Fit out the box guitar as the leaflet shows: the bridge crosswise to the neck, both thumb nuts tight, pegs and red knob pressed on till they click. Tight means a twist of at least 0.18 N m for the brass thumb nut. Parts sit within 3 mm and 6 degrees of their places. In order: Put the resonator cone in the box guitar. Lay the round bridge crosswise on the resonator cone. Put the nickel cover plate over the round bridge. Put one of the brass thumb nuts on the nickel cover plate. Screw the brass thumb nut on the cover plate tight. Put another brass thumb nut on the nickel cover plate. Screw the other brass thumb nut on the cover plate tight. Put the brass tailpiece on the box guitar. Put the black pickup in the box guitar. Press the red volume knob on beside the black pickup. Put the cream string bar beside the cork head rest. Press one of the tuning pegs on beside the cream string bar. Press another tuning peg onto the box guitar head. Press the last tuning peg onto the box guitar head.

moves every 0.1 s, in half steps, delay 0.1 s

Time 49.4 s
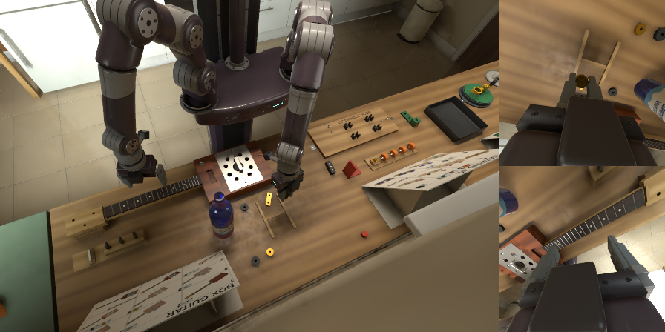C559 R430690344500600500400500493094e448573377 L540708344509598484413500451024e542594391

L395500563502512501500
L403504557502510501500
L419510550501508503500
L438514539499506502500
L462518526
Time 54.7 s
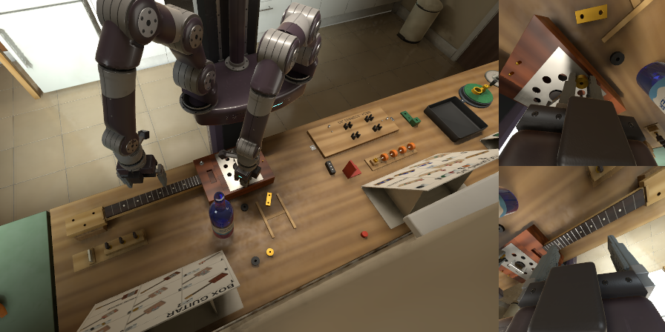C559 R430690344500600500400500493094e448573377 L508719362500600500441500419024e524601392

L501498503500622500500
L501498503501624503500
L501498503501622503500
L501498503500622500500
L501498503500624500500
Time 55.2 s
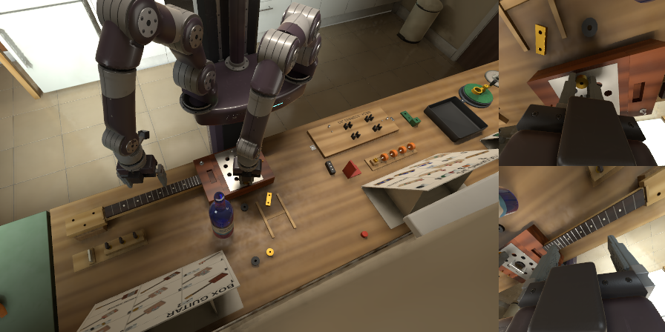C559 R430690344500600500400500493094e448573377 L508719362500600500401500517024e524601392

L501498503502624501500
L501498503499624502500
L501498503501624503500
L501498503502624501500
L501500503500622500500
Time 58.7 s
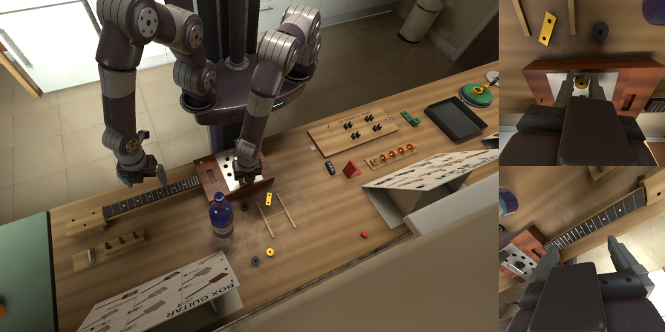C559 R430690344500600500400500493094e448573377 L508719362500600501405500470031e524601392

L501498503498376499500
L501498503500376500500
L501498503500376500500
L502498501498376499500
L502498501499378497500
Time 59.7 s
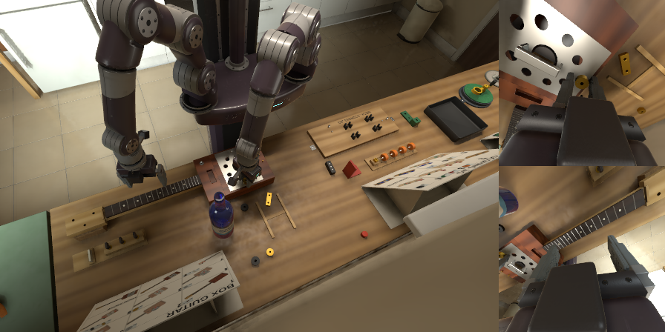C559 R430690345500600500400500493094e448573377 L508719362500600500574500433031e524601392

hold
hold
L499498502500550500468
L499498502500600500500
L501498503499622502500
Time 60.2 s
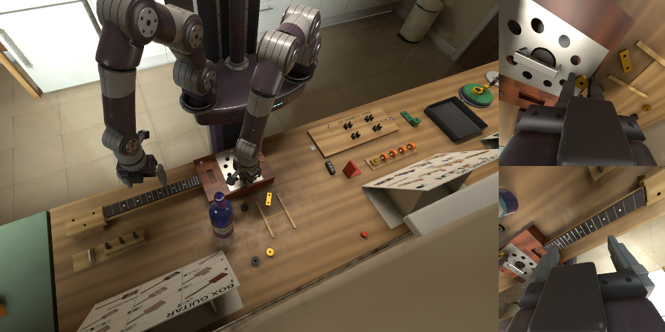C559 R430690344500600500400500493094e448573377 L508719361500600500558500419025e524601392

L501498503499624502500
L501498503501624503500
L499498502502624501500
L499498502500624500500
L499498502499624502500
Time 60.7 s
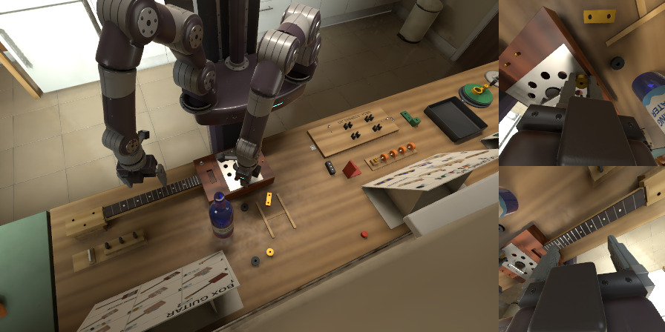C559 R430690344500600500400500493094e448573377 L508719362500600500453500412024e524601392

L499498502501624503500
L499498502502624501500
L499498502500624500500
L499498502499624502500
L499498502501624503500
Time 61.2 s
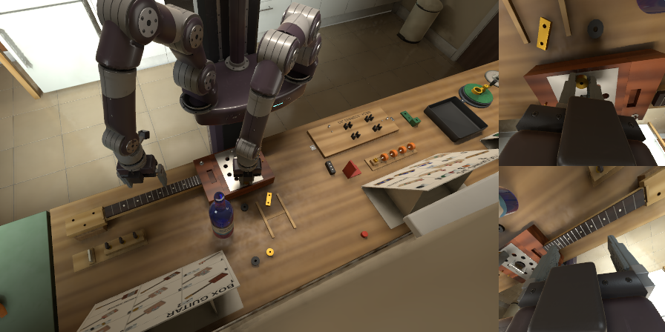C559 R430690344500600500400500493094e448573377 L508719362500600500400500505024e524601392

L499498502501622503500
L499500502499626502500
L499500502499624502500
L499500504501624503500
L499500504501624503500
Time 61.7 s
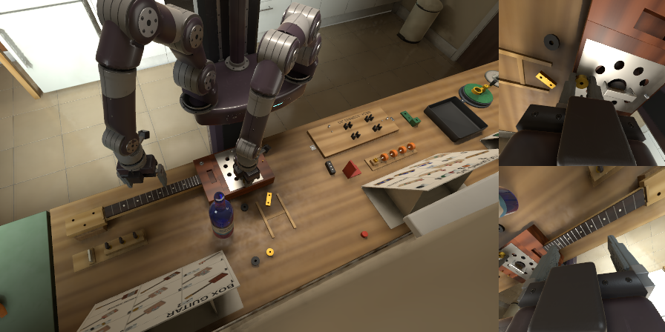C559 R430690344500600500400500493094e448573377 L508719362500600500461500592024e524601392

L499500504502624501500
L499500504500624500500
L500500504501624503500
L500500504501624503500
L501500503501624503500
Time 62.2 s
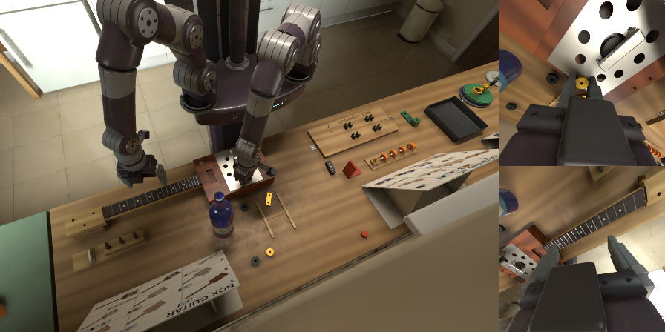C559 R430690344500600500400500493094e448573377 L508719362500600500565500576024e524601392

L501500503500624500500
L501500503499624502500
L501500503499616502500
L501500503500576500500
hold
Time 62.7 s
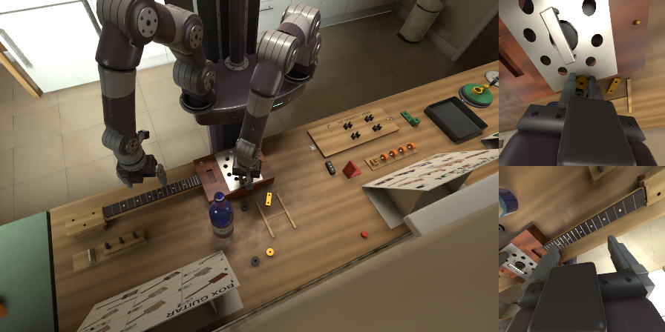C559 R430690344500600500400500493094e448573377 L508719361500600499598500480024e524601392

hold
hold
L501498503500450500510
L501498503500400500507
L501498503500376500500
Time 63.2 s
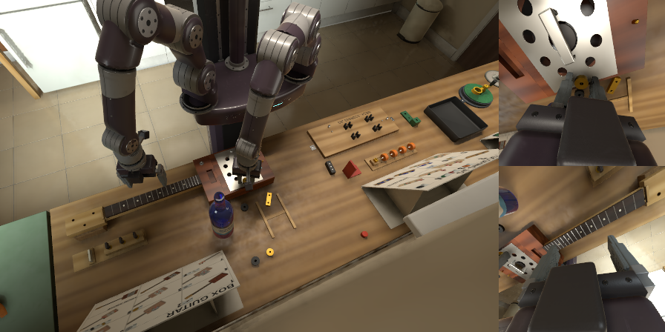C559 R430690344500600500400500493094e448573377 L508719362500600500600500497034e524601392

L502498501500378500500
L502498501499376497500
L501500503499374497500
L501500503500376500500
L501498503500376500500
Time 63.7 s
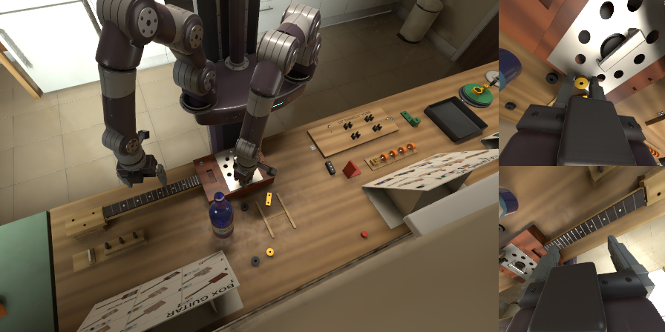C559 R430690344500600500400500493094e448573377 L508719362500600500546500589031e524601392

L502498501500378500500
L499498502499376497500
L501498503501376498500
L501498503500374500500
L501498503498376499500
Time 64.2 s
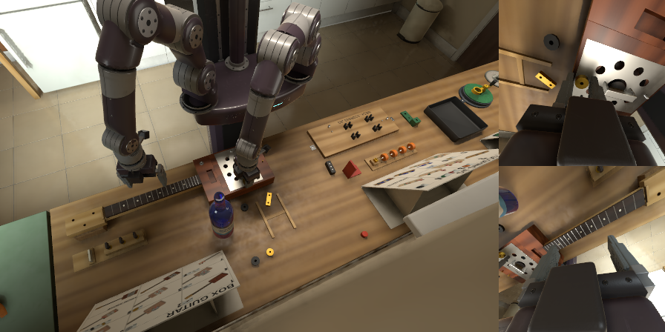C559 R430690344500600500400500493094e448573377 L508719362500600500440500580031e524601392

L501498503499376497500
L499498502500376500500
L499500502500376500500
L501500503500376500500
L501498503500376500500
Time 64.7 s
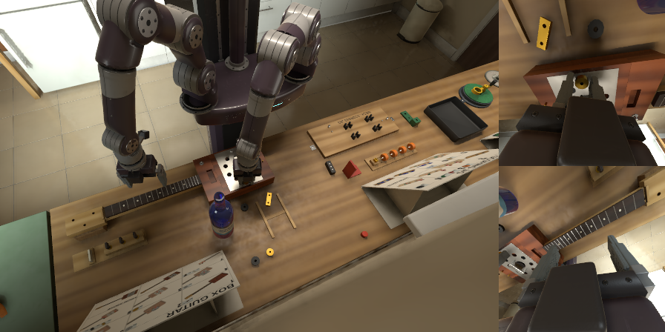C559 R430690344500600500400500493094e448573377 L508719362500600500402500481031e524601392

L501498503498376499500
L502498501499376497500
L501498503501376498500
L501498503500378500500
L501500503498376499500
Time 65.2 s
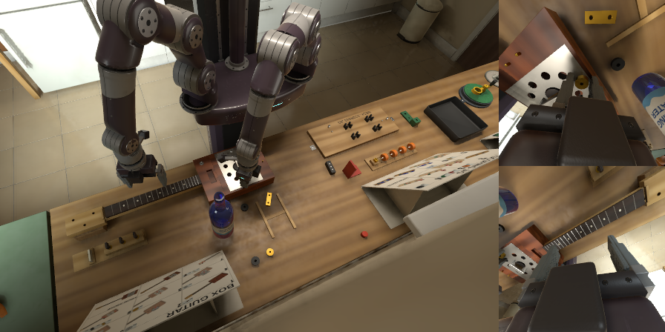C559 R430690344500600500400500493094e448573377 L508719362500600501474501403031e524601392

L502500501498376499500
L499498502498376499500
L501498503498384499500
L501498503500426500500
L501498503500472500500
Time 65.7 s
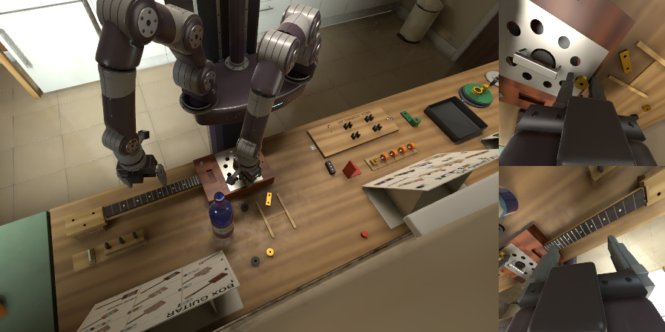C559 R430690344500600500400500493094e448573377 L508719362500600500572500431031e524601392

hold
hold
L502498501500550500469
L502498501500600500500
L502500501500622500500
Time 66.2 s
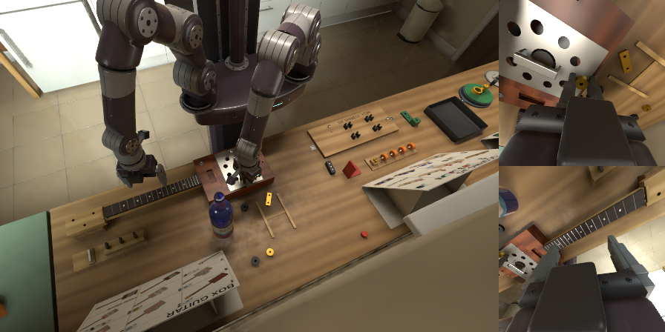C559 R430690345500600500400500493094e448573377 L508719362500600500558500419024e524601392

L500500500499624502500
L500500500501626503500
L500500500502624501500
L500500500500624500500
L500500500500624500500
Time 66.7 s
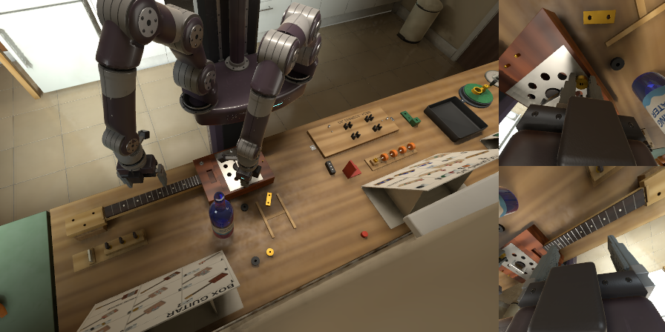C559 R430690345500600500400500493094e448573377 L508719361500600500453500412024e524601392

L500500500501624503500
L500500500501624503500
L500500500499624502500
L500500500500624500500
L499500502500624500500
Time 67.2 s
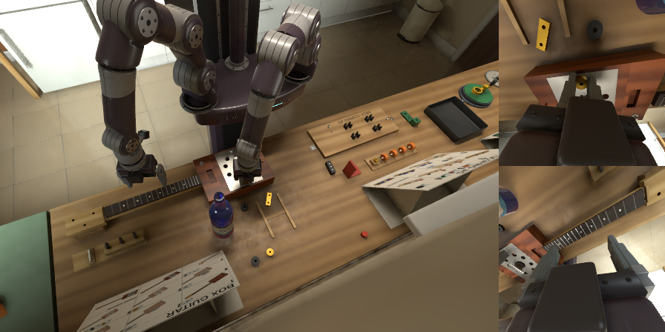C559 R430690345500600500400500493094e448573377 L508719361500600500400500504024e524602392

L499500502499626502500
L499500502499624502500
L501500503500624500500
L501500503502624501500
L501500503502624501500
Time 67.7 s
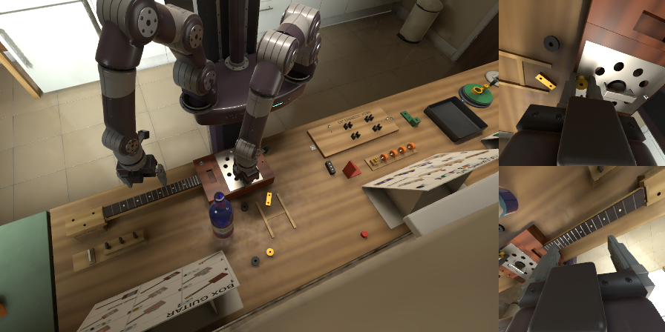C559 R430690345500600500400500493094e448573377 L508719361500600500460500592023e524602392

L501500503501624503500
L501500503501626503500
L502500501499624502500
L502500501500624500500
L502500501499622502500
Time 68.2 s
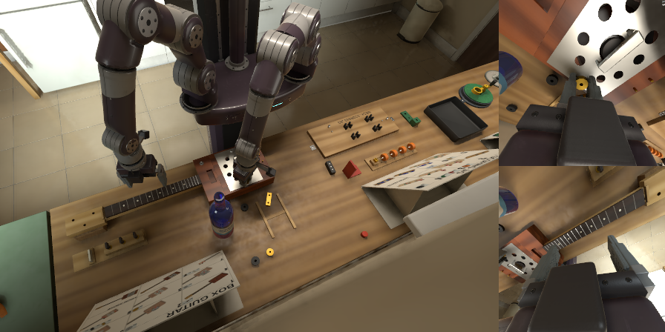C559 R430690345500600500400500493094e448573377 L508720362500600500566500575023e524602392

Re502500501 L502500501499624502500e498496493
L502500501499626502500
L502500501499614502500
L502500501499574502500
hold
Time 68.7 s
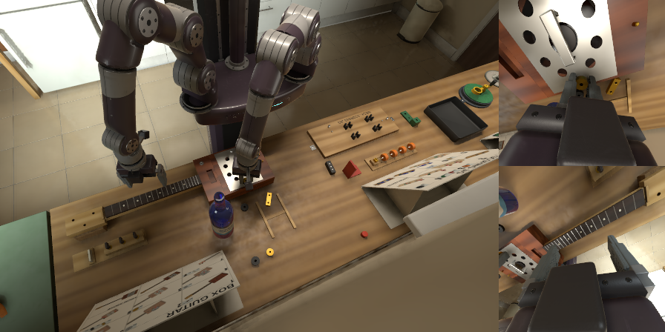C559 R430690345500600500400500493094e448573377 L508720362501600500598499480023e523601391

hold
L500500500
L500500500500492500510
L500500500500450500509
L500500500500404500500
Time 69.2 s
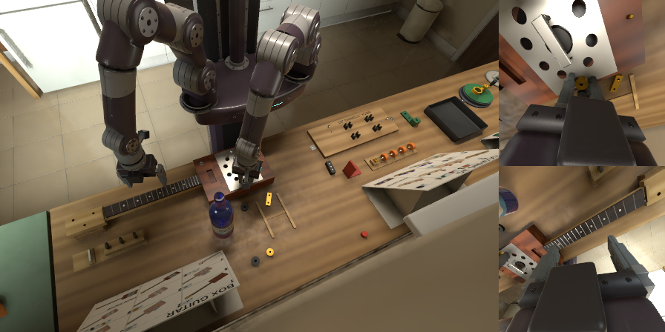C559 R430690345500600500400500493094e448573377 L508720362501600499598499480033e523601391

L500498500500380500500
L499498502500376500500
L499498502498374499500
L502498501499376497500
L502498501501378498500
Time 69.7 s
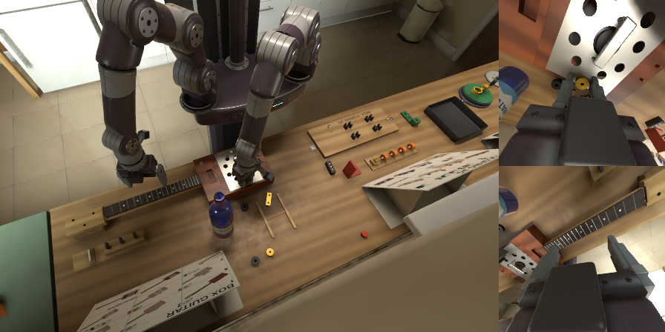C559 R430690344500600500400500493094e448573377 L508720361500600500565500576032e523601391

L502500501500376500500
L500500500498376499500
L502498501498376499500
L502498501500376500500
L502498501500376500500
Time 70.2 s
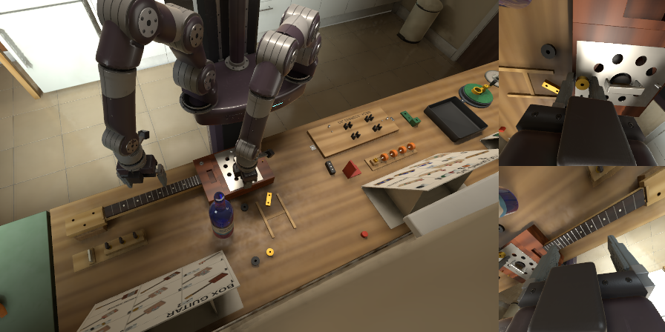C559 R430690344500600500400500493094e448573377 L508720361500600500459500591032e523601391

L501498503501376498500
L501498503501374498500
L501498503500376500500
L501498503498376499500
L501498503498378499500
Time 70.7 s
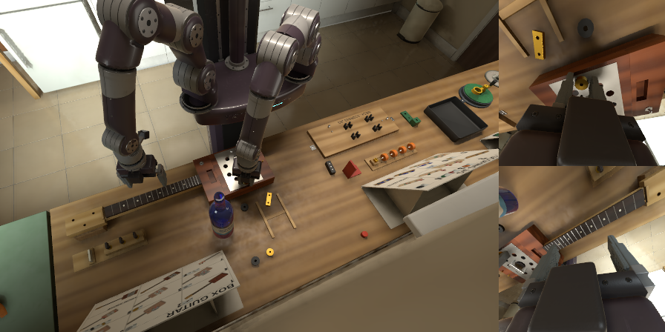C559 R430690344500600500400500493094e448573377 L508720361500600501400500503032e524602391

L501500503500376500500
L501500503500376500500
L501498503501376498500
L501498503499376497500
L501498503498374499500
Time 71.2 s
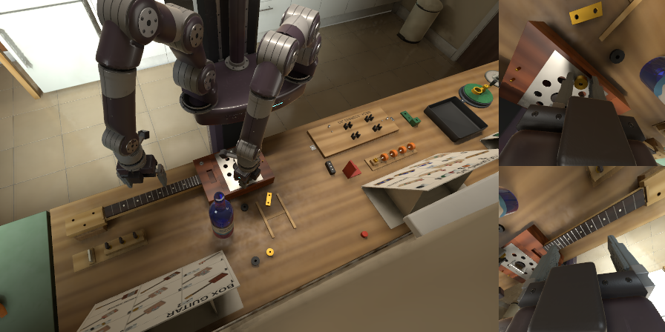C559 R430690344500600500400500493094e448573377 L508720361500600501453501412032e524601391

L501498503498376499500
L501498503498378499500
L501500503500376500500
L501500503500382500500
L501498503501424498500
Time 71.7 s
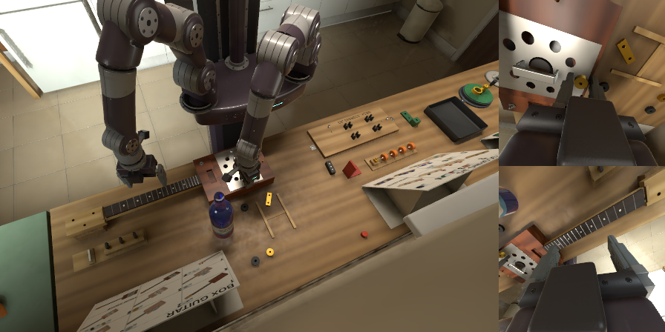C559 R430690344500600500400500493094e448573377 L508720361499600500559500419032e524601391

hold
hold
hold
L500500500499550502468
L500500500499600502500
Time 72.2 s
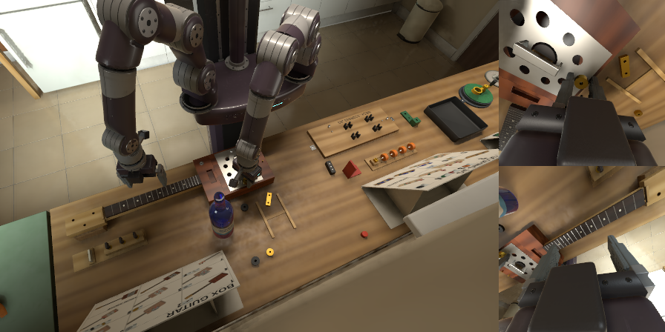C559 R430690344500600500400500493094e448573377 L508720361500600500573500432031e523601391

L501498503499624502500
L501498503499626502500
L501498503499624502500
L502498501500624500500
L500500500500624500500
